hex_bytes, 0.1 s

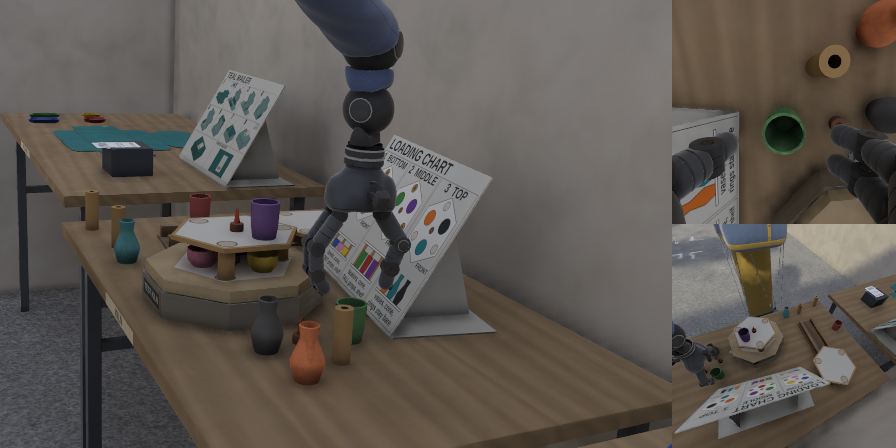R 55 404 1241, -1 100 0, -95 -1 -31, 85, tips 0 -54 177, 15 53 178, -15 53 178. Base. Camera 507, 2 25 97, 100 -7 0

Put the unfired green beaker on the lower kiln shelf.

800800800800800800718800800800800800800800800800800800800
